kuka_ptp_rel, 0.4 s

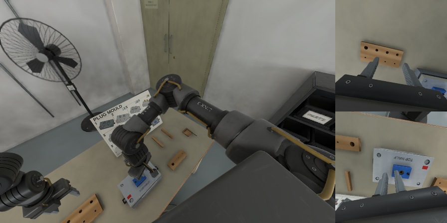R joints 87 -2 -111 115 -72 -11 165, 353 -19 129, 0 -1 -100, -65 76 -1, 18. L joints 96 45 -122 130 -65 -14 10, 379 301 147, 0 0 -100, 34 -94 0, 65. Torso joints 833. Base. Camera 123 -36 733, 65 -33 -69, -45 -89 0

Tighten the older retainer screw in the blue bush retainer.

R: PTP_REL {A1 3.34, A2 14.78, A3 -3.48, A4 10.84, A5 2.55, A6 -2.54, A7 -29.38}
R: GRIP(50.3)
L: PTP_REL {A1 0.33, A2 0.23, A3 0.04, A4 0.30, A5 -0.13, A6 0.20, A7 0.07}
SET_torso({t1 -2.2})
